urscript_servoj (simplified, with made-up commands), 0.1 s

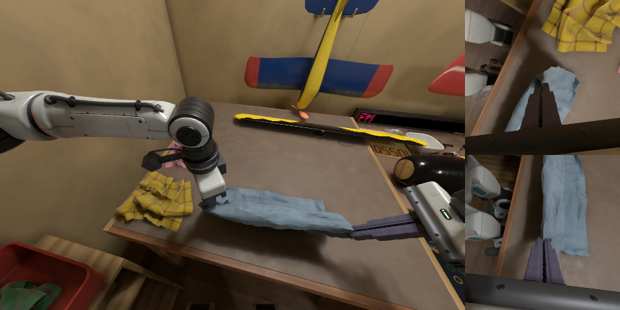R joints 85 109 -92 135 -68 64 -59, 282 -298 914, 14 51 -85, 97 -23 3, 2. L joints 96 26 -94 117 93 -86 -155, 362 60 916, 3 0 -100, 91 42 3, 2. Torso joints 336. Base. Head 0 45. Camera 151 0 1307, 71 0 -71, 0 -100 0
right: servoj([1.4811, 1.9025, -1.6063, 2.3521, -1.1821, 1.1177, -1.0249])
right: rq_move(251)
left: servoj([1.6795, 0.4589, -1.6357, 2.0371, 1.6201, -1.5078, -2.7051])
left: rq_move(250)
set_torso([0.336])
set_base([0.000, 0.000, 0.0000])
set_head([0.0024, 0.7858])

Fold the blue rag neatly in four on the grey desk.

right: servoj([1.4497, 1.9733, -1.6734, 2.3746, -1.1544, 1.0687, -1.1287])
right: rq_move(255)
left: servoj([1.6554, 0.4705, -1.6494, 2.0999, 1.6083, -1.5023, -2.6940])
left: rq_move(255)
set_base([0.000, 0.000, 0.0004])
set_head([0.0048, 0.7855])
